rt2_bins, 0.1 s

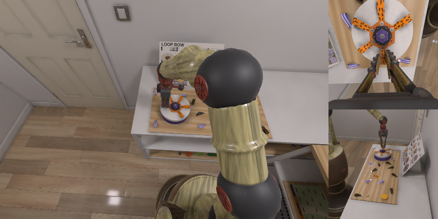R 493 373 103, 0 0 -100, -96 -29 -1, 17. Base. Camera 40 219 847, 47 17 -86, 34 -94 0

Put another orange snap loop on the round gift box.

0 128 127 126 128 128 128 233 128 128 128
